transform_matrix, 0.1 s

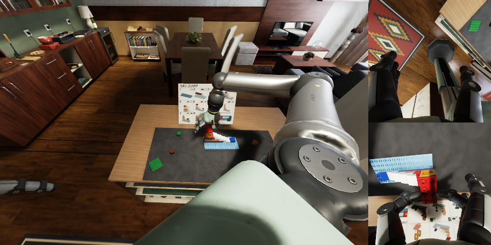R 436 -425 145, 1 0 -100, 55 84 1, 25, tips 0 -23 129, 23 78 144, 0 20 131, -23 78 145. L 351 250 418, 0 -1 -100, 0 -100 1, 126, tips 0 76 145, 23 -74 147, 0 -74 147, -23 -74 147. Base. Head -33 48. Camera 120 -43 724, 56 -36 -74, -54 -84 0
right matrix: -0.838 0.545 0.011 0.436 0.545 0.838 -0.001 -0.425 -0.010 0.005 -1.000 0.145; gripper: 0.025; thumb: 0.000 -0.023 0.129; index: 0.023 0.078 0.144; middle: 0.000 0.020 0.131; ring: -0.023 0.078 0.145
left matrix: 1.000 0.000 -0.002 0.351 0.000 -1.000 -0.005 0.250 -0.002 0.005 -1.000 0.418; gripper: 0.126; thumb: 0.000 0.076 0.145; index: 0.023 -0.074 0.147; middle: 0.000 -0.074 0.147; ring: -0.023 -0.074 0.147
base: 0.000 0.000 0.000
head: -0.570 0.834

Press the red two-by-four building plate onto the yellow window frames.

right matrix: -0.838 0.546 0.010 0.436 0.546 0.838 0.000 -0.425 -0.009 0.005 -1.000 0.142; gripper: 0.010; thumb: 0.000 -0.015 0.126; index: 0.023 0.078 0.145; middle: 0.000 0.006 0.125; ring: -0.023 0.078 0.144
left matrix: 1.000 0.000 -0.001 0.351 0.000 -1.000 -0.005 0.250 -0.001 0.005 -1.000 0.418
head: -0.569 0.834
